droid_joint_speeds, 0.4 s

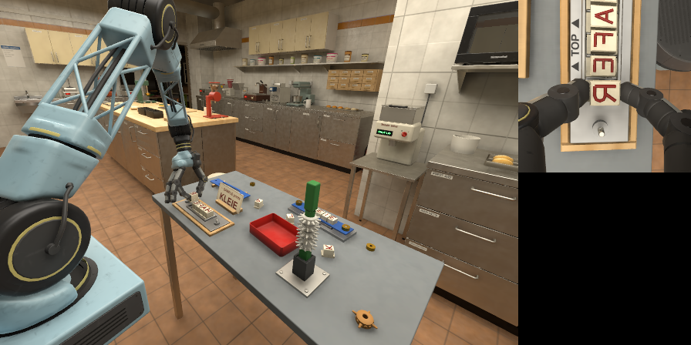R joints -17 39 20 102 -28 66 -116, 579 251 874, -17 -39 -91, -97 21 9, 25, tips 0 -25 176, 30 95 176, 0 23 178, -30 94 176. Torso joints 440. Camera 30 -464 1313, 76 53 -37, 58 -81 2

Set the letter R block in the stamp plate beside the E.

[-0.01, 0.07, -0.02, 0.02, -0.04, -0.08, 0.04, 0.93, 0.000, 0.000, 0.000, 0.000, 0.000, 0.000, 0.000, 0.000, 0.000, 0.000, 0.000, 0.000, 0.000]
